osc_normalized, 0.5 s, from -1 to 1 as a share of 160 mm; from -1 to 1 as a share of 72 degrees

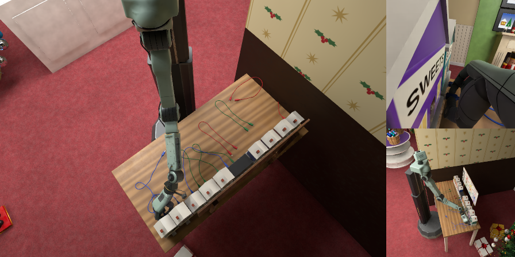R 754 -40 27, 51 11 -85, 49 -85 19, 0, tips 20 42 128, 24 69 131, 8 54 76, -13 52 68. Base. Camera 823 172 1485, -38 -3 -92, 1 100 -4

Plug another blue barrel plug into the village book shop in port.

[-0.047, -0.024, 0.039, -0.006, 0.001, -0.001, 0.95, -0.033, -0.088, 0.038, -0.018, 0.095, 0.048, 0.000, 0.000, 0.000, 0.000, 0.000, 0.000, 0.001, 0.000, 0.001]
